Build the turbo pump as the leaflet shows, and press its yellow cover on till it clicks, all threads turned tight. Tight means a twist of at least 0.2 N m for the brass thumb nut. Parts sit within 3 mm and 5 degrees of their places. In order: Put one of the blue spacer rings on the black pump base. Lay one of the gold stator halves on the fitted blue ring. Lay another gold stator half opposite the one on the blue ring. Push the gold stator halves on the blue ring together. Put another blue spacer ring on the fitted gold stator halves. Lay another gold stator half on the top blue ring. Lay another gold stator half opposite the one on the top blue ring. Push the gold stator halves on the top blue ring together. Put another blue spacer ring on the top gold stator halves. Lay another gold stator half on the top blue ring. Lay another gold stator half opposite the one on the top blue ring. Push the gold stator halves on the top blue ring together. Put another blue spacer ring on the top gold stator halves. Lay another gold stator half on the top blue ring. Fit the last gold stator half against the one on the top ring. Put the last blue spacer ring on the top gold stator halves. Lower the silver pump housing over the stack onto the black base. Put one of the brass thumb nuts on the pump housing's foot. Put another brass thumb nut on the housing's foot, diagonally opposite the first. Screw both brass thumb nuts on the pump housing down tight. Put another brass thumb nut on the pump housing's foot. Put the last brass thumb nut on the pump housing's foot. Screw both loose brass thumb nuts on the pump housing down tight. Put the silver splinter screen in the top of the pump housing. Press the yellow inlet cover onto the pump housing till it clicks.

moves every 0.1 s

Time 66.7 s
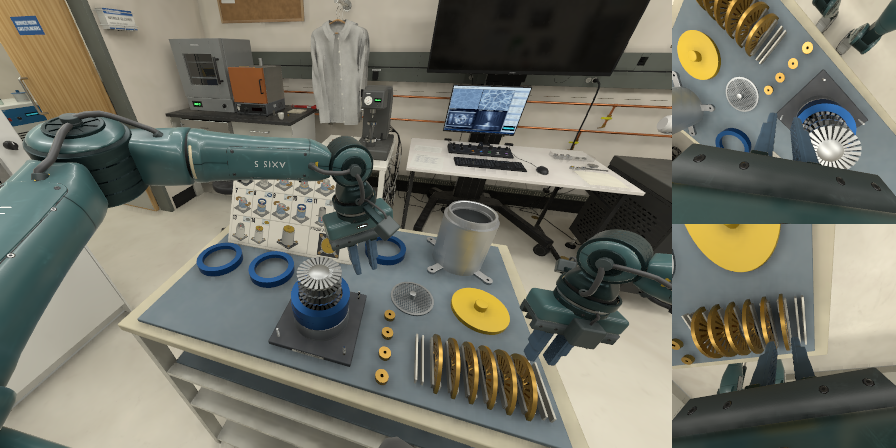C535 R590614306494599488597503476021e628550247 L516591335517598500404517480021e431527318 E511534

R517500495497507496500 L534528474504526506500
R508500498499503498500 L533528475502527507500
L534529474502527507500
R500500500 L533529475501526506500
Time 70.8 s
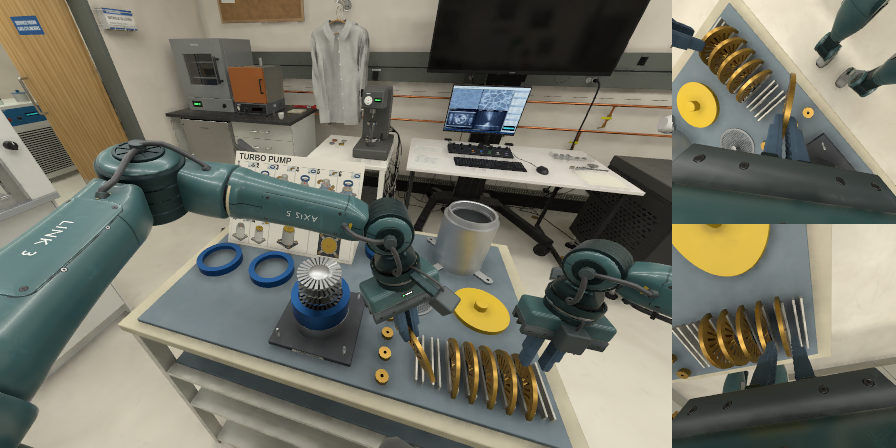C535 R588619306496599487596500472021e627552249 L529601310529595488410523462006e442534320 E511534

Re500497501 L464488492487471489500e437499492
L463489493486472489500
L463490496484472490500
L462492499482473490500
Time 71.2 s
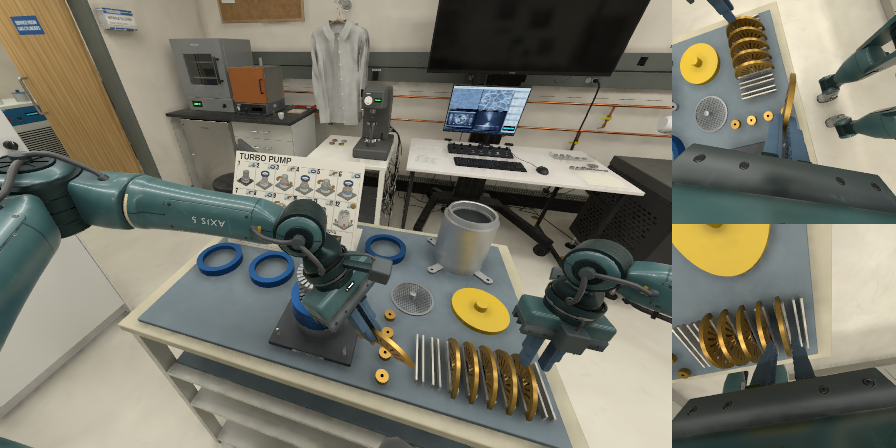C535 R588619306496599487596500472021e627552250 L512596307550585485440522423006e414536314 E511534

L461493502480474490500
L461495504479475490500
L461496506479477491500
L461497508477478491500
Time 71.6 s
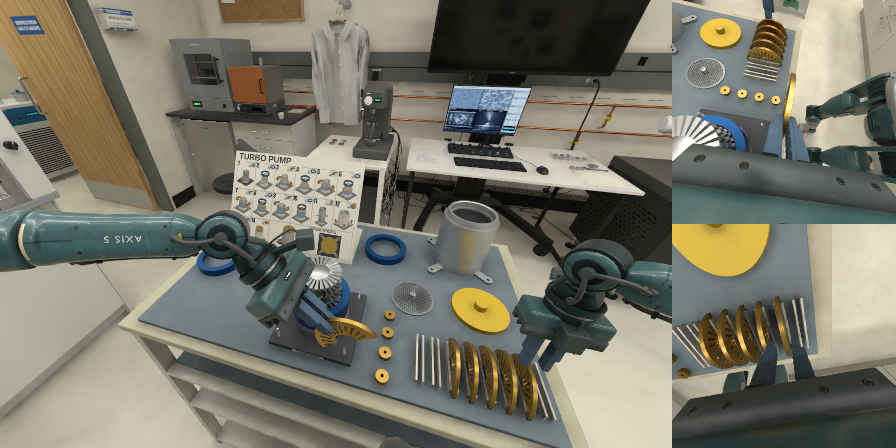C535 R588619306496599487596500472021e627552250 L495594309568571481475499403006e390543298 E511534

L462498510475478491500
L463499513474480491500
L464500515474482491500
L465501517473483491500
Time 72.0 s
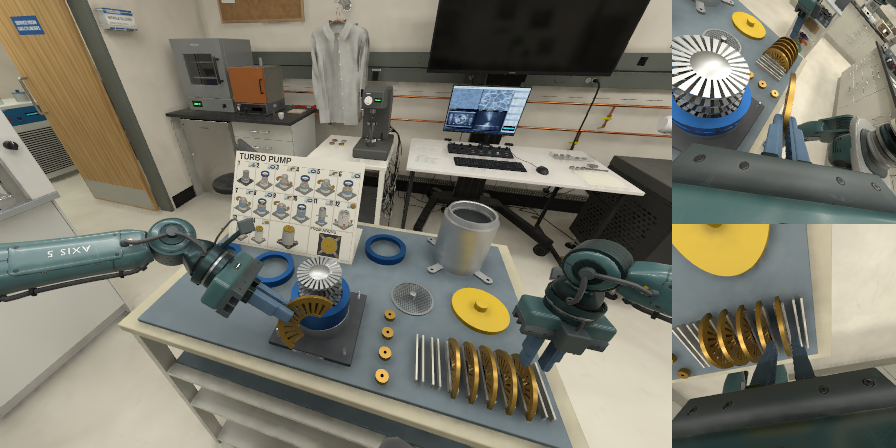C535 R588619306496599487596500472021e627552250 L479593316582553479501462408006e377548282 E511534

L466501520472484491500
L466502522471486491500
L468504522470488492500e501502502
L472506524469489492500
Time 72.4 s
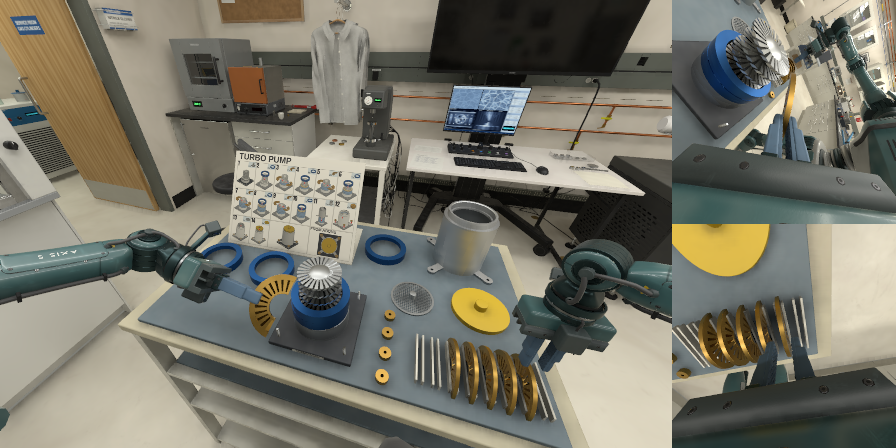C535 R588619306496599487596500472021e627552250 L464595326592532478511424436006e375549279 E511534

L477507527469491491500
L482511529468493491500
L488513531469494492500
L496515530472496493500
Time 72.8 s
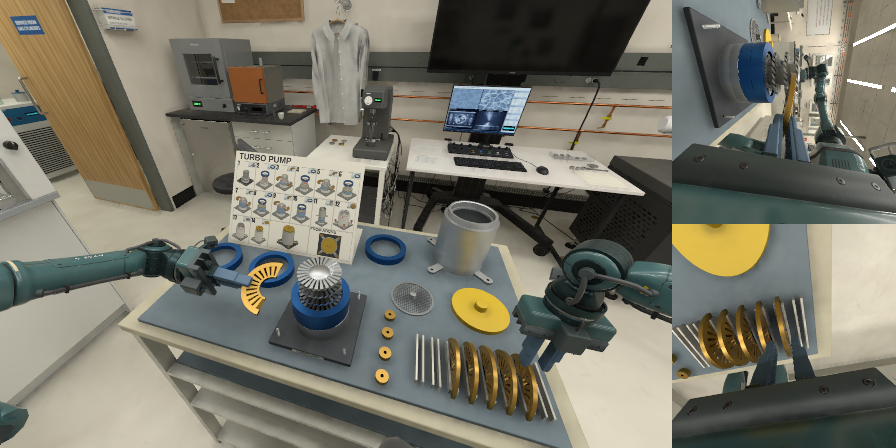C535 R588619306496599487596500472021e627552250 L457600339597509478504402479006e382555288 E511534

L504516528476498494500
L514516522484499496500
L521515514493499499500
L520511508498500500500
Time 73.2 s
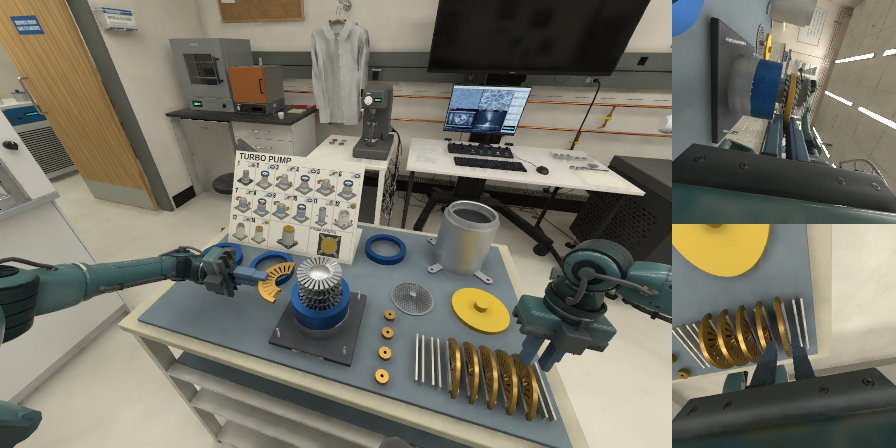C535 R588619306496599487596500472021e627552250 L464606347598500478500400500006e393564298 E511534

L513507504
L507504502
hold
hold
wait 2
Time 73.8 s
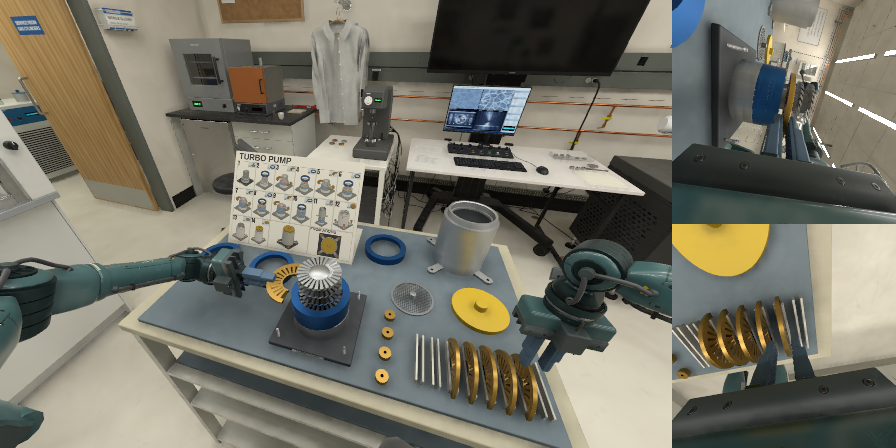C535 R588619306496599487596500472021e627552250 L466608348598500478500400500006e396566300 E511534

hold
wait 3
R501504500 L503501498500499500500
R501508500 L507502497
R500511499 L511502496499499499500e500498500
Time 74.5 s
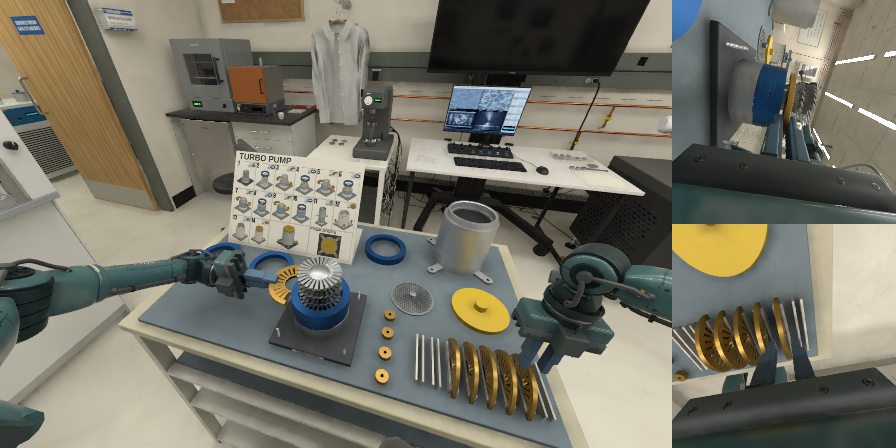C535 R588621306496599486596500472021e627552250 L468608347598500479500400500006e395566299 E511534

R500512499 L513501496
R500511499 L515501496500500500500
R500509499500500500479 L515501496
R500505499 L510501496
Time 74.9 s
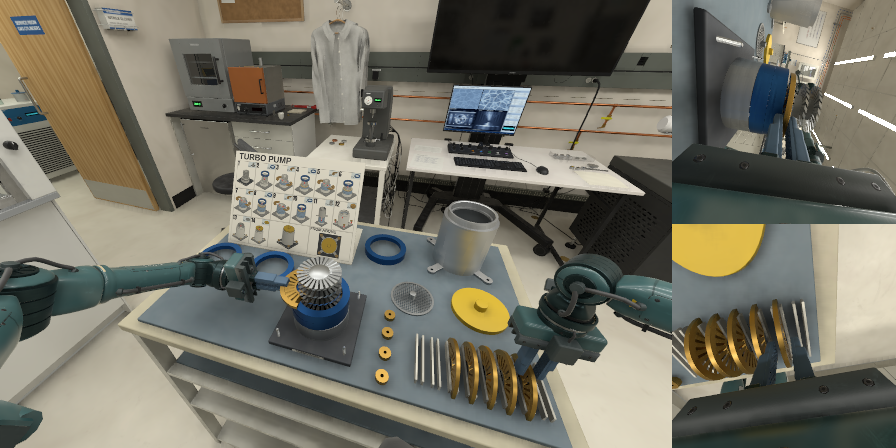C535 R588625306496599486596500472016e627554250 L474609345598499480499400500006e396566300 E511534

L504502498500500500510
L501502500500500500509
R500500500
L500500500
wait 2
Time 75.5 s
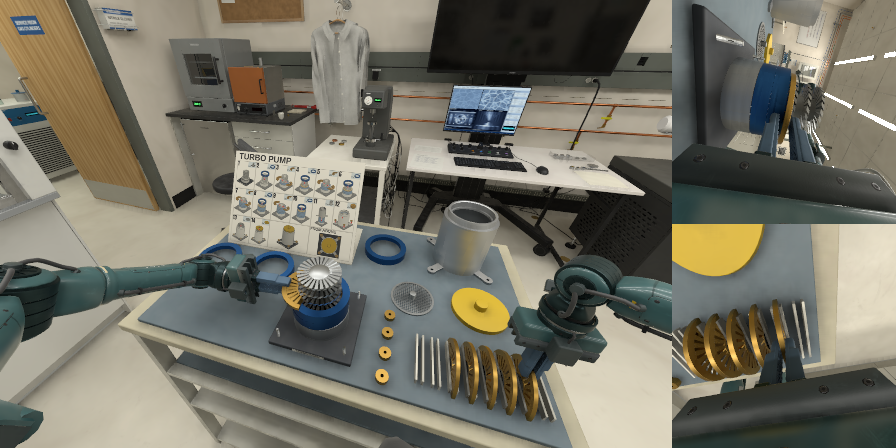C535 R588626305496599487596500472007e627554250 L475609345598499479499400500015e396566300 E511534

R500499500 L499500500
R500494500 L492500502
R500487500 L485500503
R500475500 L485499502
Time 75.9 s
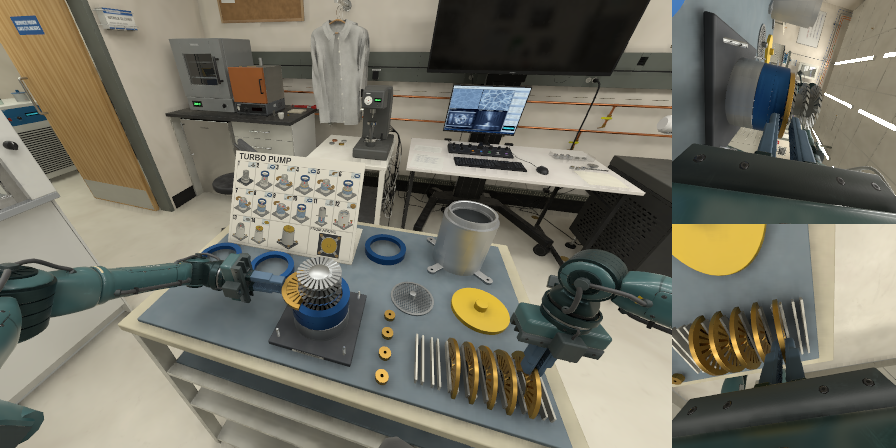C535 R588621305496599487596500472007e627553249 L471609346598499480499400500015e396566300 E511534

R500466500500500501500 L490497503
R498464500501500505500 L497491508
R495465501502500509500 L503487511
R488474504503500513500 L507491507
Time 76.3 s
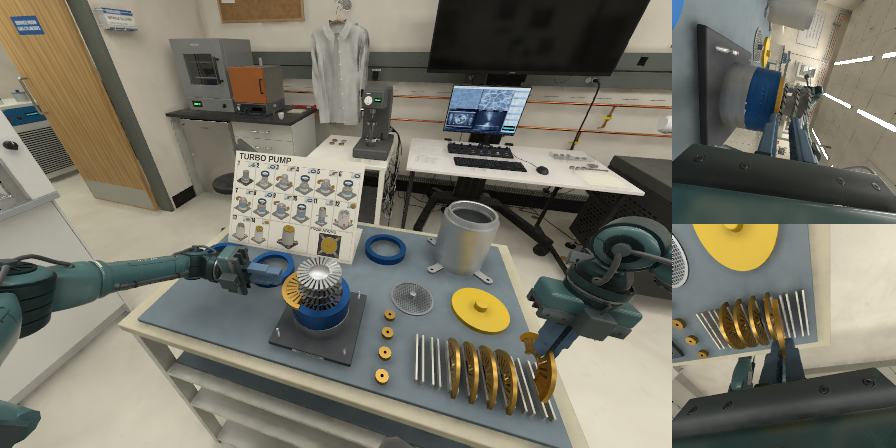C535 R587606306486598489595510472007e629549246 L470605349598499480499400500015e396565300 E511534

R479485508503499516500 L508497501
R472493512504499518500 L509500498
R467496514505500518500 L511500497
R466498514505500518500e497506506 L512500496
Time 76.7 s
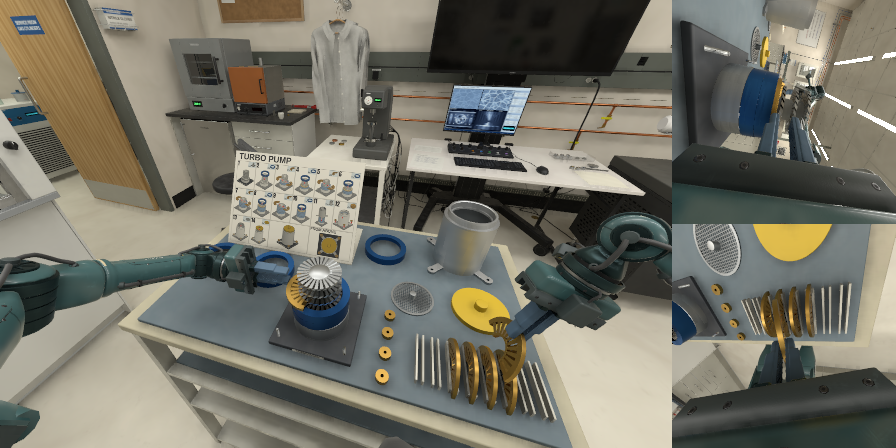C535 R574603311461592495589537474007e629551247 L474605348598499479499400500015e397565301 E511534

R466498514504500518500e497507506 L511500496
R466498514505500518500e496509507 L510500497
R467498514505500517500 L508500498
R468497514505500517500 L504500499
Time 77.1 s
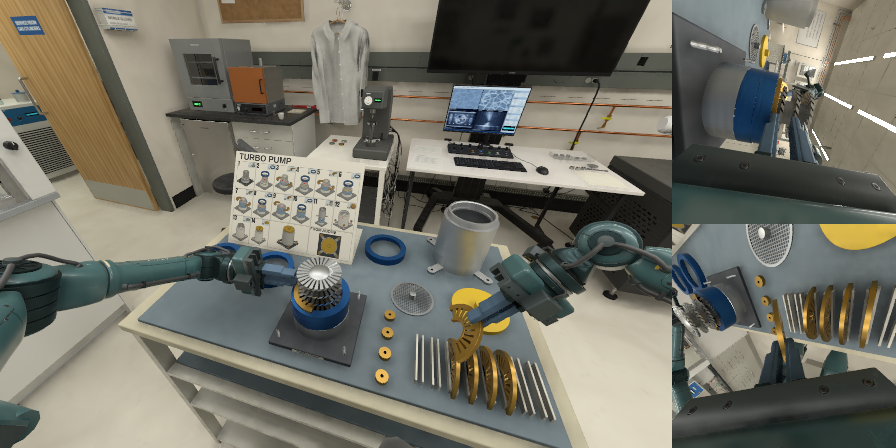C535 R559603318438578501576561478007e627555250 L478605347598499480499400500015e397565301 E511534

R467496514505500518500
R467496514505500518500 L497500501
R468496514505500517500 L494500502
R468496514505500518500 L491499502
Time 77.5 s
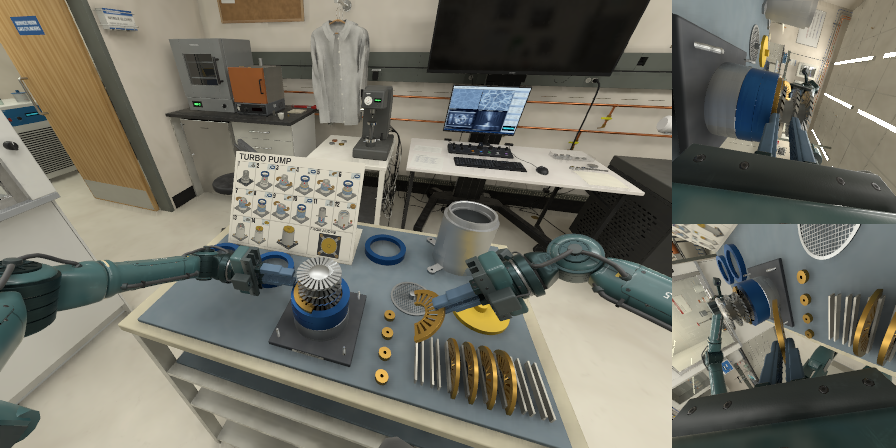C535 R544601324419559506557580484007e623562254 L477605347598499479499400500015e397565301 E511534

R469496513505500517500 L491499502
R469496513505501517500 L495499502
R468495514505501518500
R470497513506501518500 L500500500
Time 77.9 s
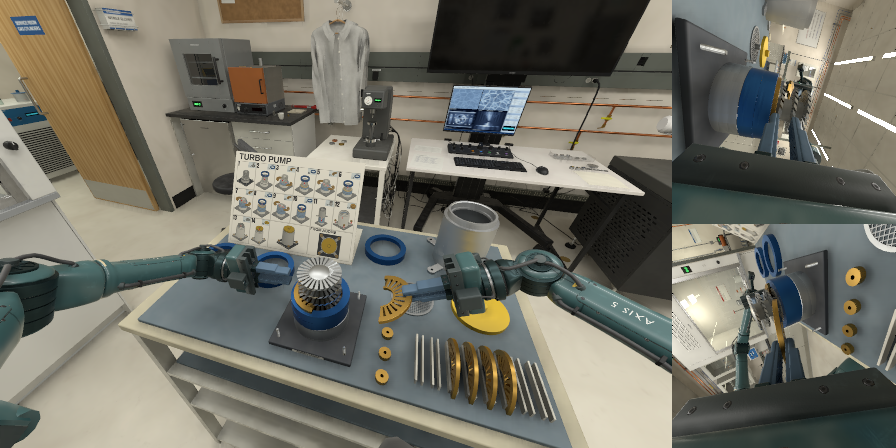C535 R530599330407534511533594490007e617572258 L475605348598499479499400500015e397565301 E511534

R473499512506501517500
R480506510505501517500
R485513507505500517500
R489519505504501515500
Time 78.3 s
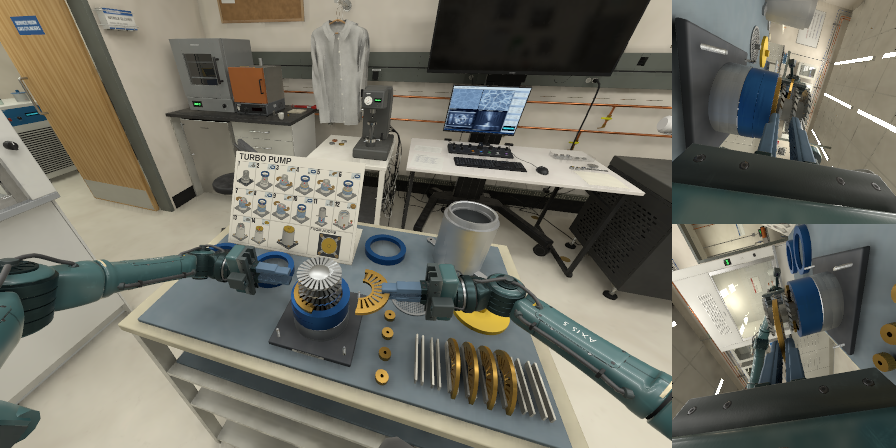C535 R522603334401508513508600498007e608586259 L475605348598499479499400500015e397565301 E511534

R490521503503501512500
R489517503502501506500
R488512504
R492506503500500500500
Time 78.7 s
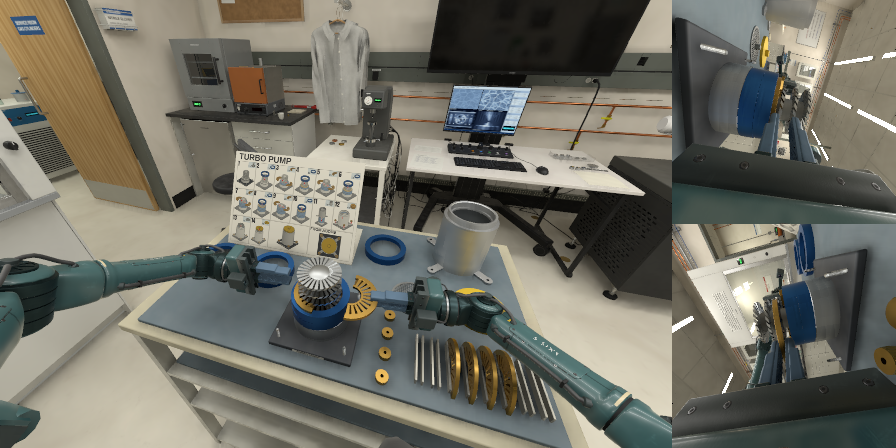C535 R517610335401500514500600500007e599594260 L475605348598499479499400500015e397565301 E511534

hold
hold
hold
hold
R496500500 L494499502501500501517
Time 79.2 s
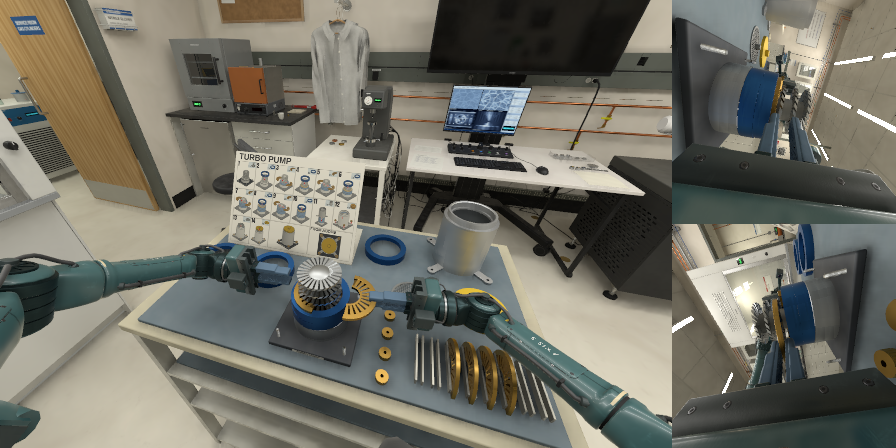C535 R516610336401500514500600500007e599594260 L474605348598500479500400500015e397565301 E511534

R492501501 L489499504504500502500
R488501503 L490502506509500505500
R486501504 L494506506513500507500
R485500504 L496508506515501509500e498490502
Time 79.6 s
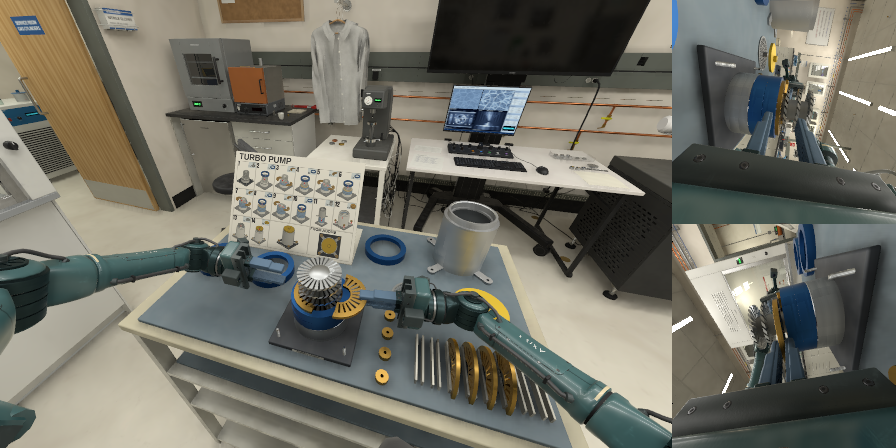C535 R511610337401500514500600500007e596595262 L471606350597511480508401485032e395563300 E511534

R485500504 L495508506516501509500e499489504
R490502503 L495508507515502509500e499491501
R496502501500500500510 L495508506515503509500
R499502500500500500509 L496507506515503509500
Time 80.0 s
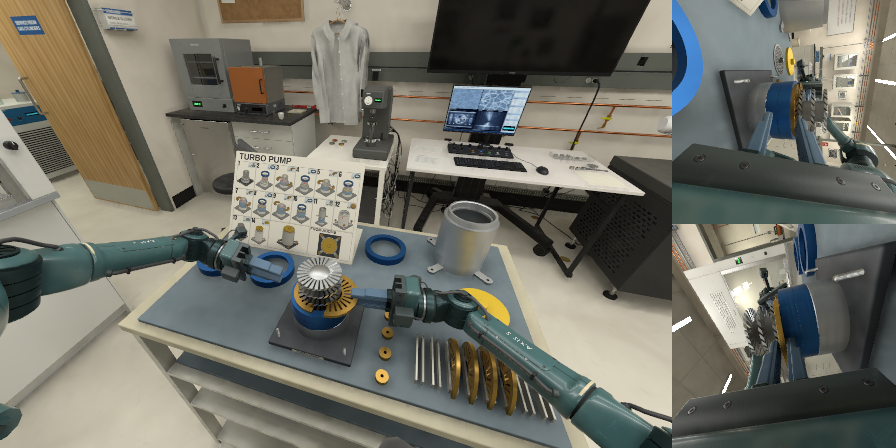C535 R507611338401500514500600500015e593596264 L469610353594529481520410461032e395559301 E511534

L495507506515504509500
R500500500 L495508506515504510500
R501500500 L495508507515505510500
R508500499 L494507507514506509500
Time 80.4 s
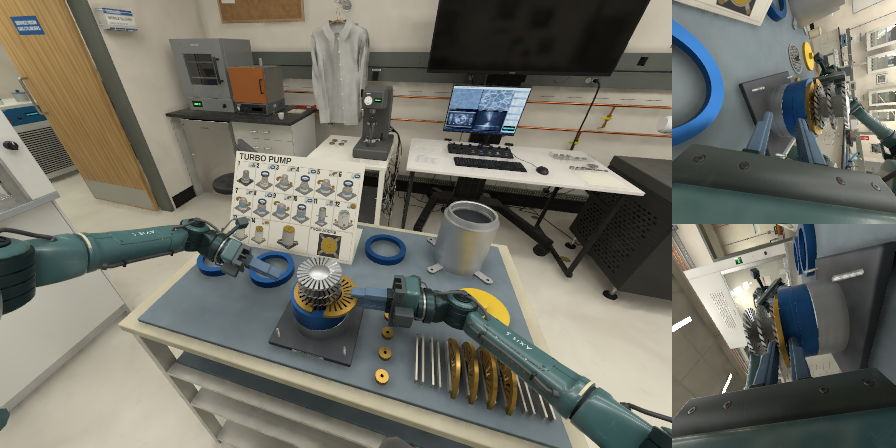C535 R508611338401500514500600500016e593596264 L466613356587546484528425440032e395556302 E511534

R515499498 L494507506514506509500
R515499498 L495507506514506510500
R509497497 L495507506514507510500
R502492491 L494507507513508510500
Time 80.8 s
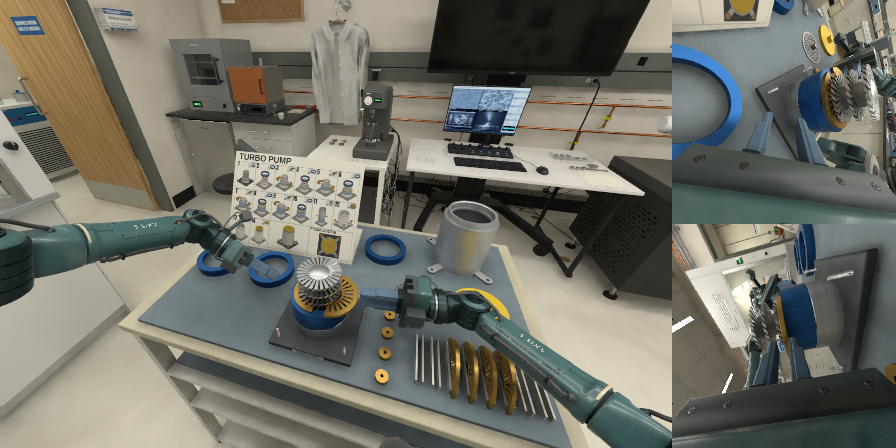C535 R513610336401500514500600500016e596595262 L464617359578561487530444423032e395553302 E511534

R497488486 L494508507513508510500
R493492490 L494507506512508510500
R490497499 L494507506512508510500
R487500503 L493507507512509510500
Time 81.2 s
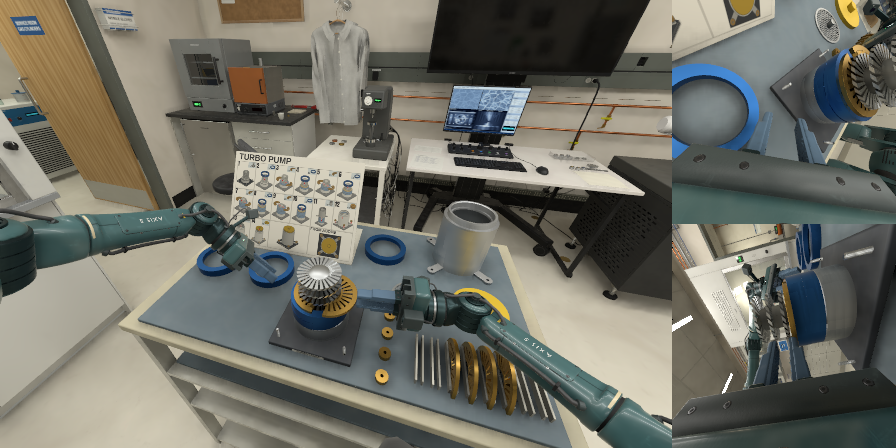C535 R509607334401500514500600500016e598595260 L461620362566574490526465410032e396550304 E511534

R486500504 L493507507511510511500e505490504
R487500504 L494506507511510511500e507490507
R489500504 L494506506510511511500
R494500502 L493506506509511511500
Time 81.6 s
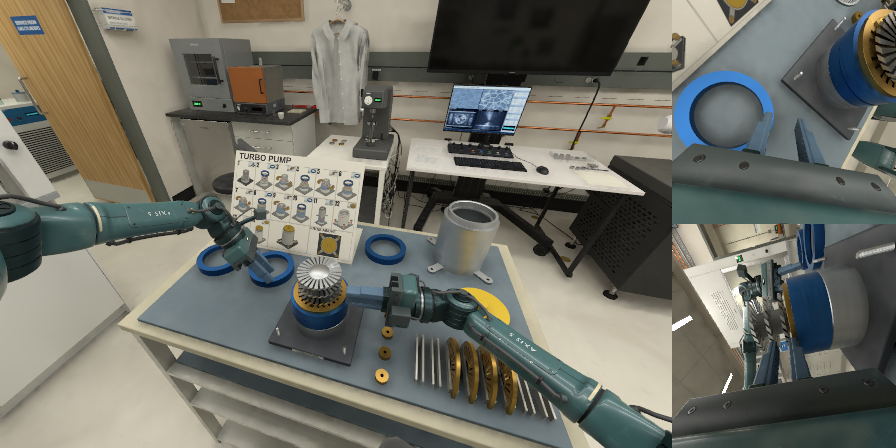C535 R504607335401500514500600500015e595595263 L458622365552585494515484403032e398546306 E511534

L493506507509511511500
R502499499 L494506507509510511500
R506499498 L493506506508510510500
R508500498 L495503504505508507500
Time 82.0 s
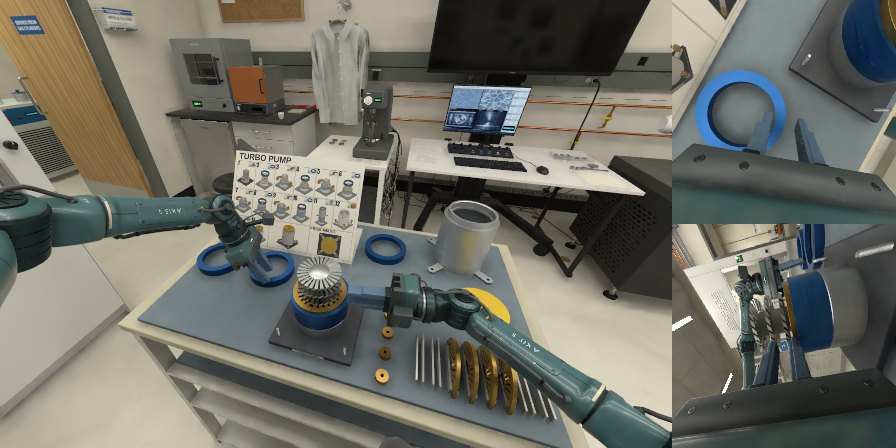C535 R506606335401500514500600500016e596595262 L455625368538593498501498400032e401544308 E511534

R508500498 L497502503503505505500
L499502502502503503500
R501500499
L500500500
hold
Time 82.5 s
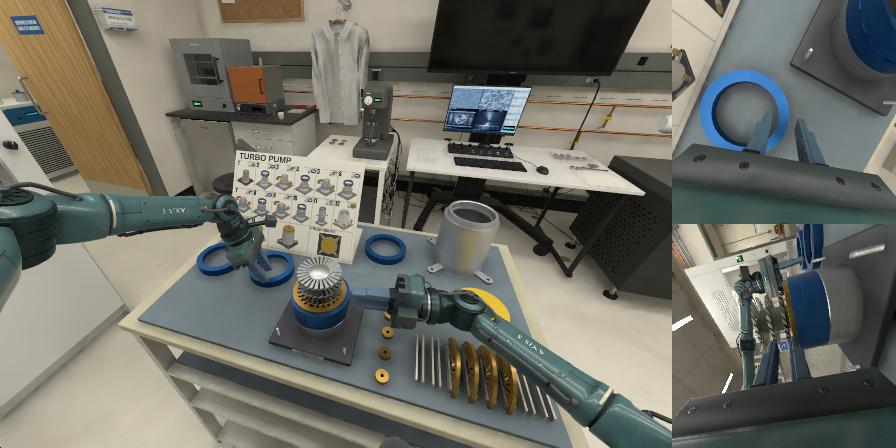C535 R507606334401500514500600500016e597595261 L455626368534594499497500400032e403544309 E511534

hold
R511499498501500498535 L500504499
R523498495503501495500 L500508499
R534499492507501490500e529482488 L500514500
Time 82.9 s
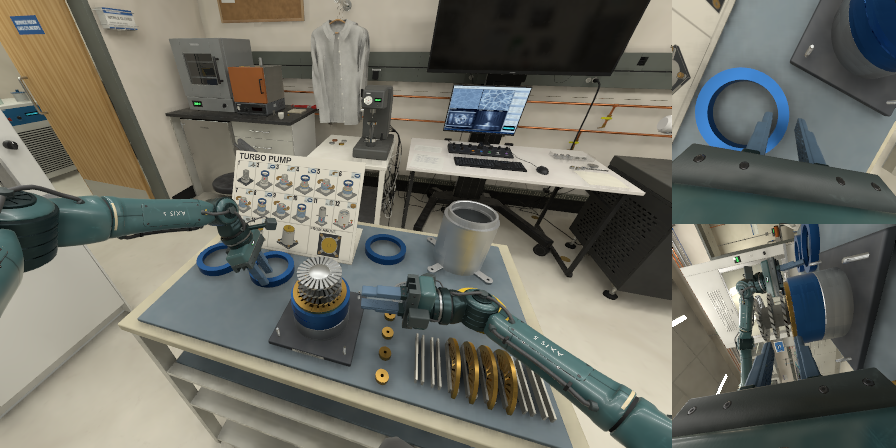C535 R514606332401505515505600503034e601593259 L455628368534594499497500400032e403544309 E511534

R535501489510501485500 L501517500
R519500484512501483500 L500515499
R498498478512500482500 L500510500500500500468
R478495473512500481500 L500505500
